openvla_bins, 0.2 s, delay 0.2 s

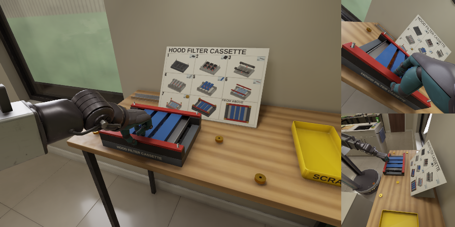R -105 73 592, 14 76 64, 38 -64 67, 23, tips 15 26 122, 24 62 123, 7 66 124, -8 32 78, -18 32 70. Base. Camera 425, -6 -86 -50

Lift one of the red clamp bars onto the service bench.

128 128 128 128 128 128 9 128 131 127 128 125 127 128 126 128 128 128 127 128 127 126 128 128 128
